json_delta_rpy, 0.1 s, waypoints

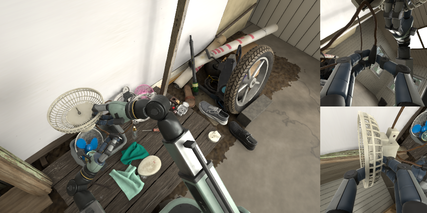R 639 -33 738, 70 55 -46, -36 -28 -89, 0, tips 0 7 138, 12 20 149, -12 17 149. L 573 -57 613, 4 -84 54, -64 40 66, 3, tips 0 10 143, 12 -14 146, -12 -6 143. Camera 250 83 1340, 36 -43 -82, -68 -72 8

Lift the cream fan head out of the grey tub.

{"right": {"position": {"x": -1.0, "y": 0.5, "z": 2.0}, "rotation": {"roll": 0.6, "pitch": -0.3, "yaw": 0.0}, "thumb": {"thumb_x": 0.0, "thumb_y": 18.0, "thumb_z": -13.8}, "index": {"index_x": 0.0, "index_y": -36.7, "index_z": -19.1}, "middle": {"middle_x": 0.0, "middle_y": -35.2, "middle_z": -18.5}}, "left": {"position": {"x": 9.1, "y": 4.3, "z": -11.1}, "rotation": {"roll": 12.0, "pitch": -5.8, "yaw": 6.2}, "grip": 0.00, "thumb": {"thumb_x": 0.0, "thumb_y": -20.5, "thumb_z": -11.3}, "index": {"index_x": 0.0, "index_y": 21.0, "index_z": -9.1}, "middle": {"middle_x": 0.0, "middle_y": 11.1, "middle_z": -5.2}}}
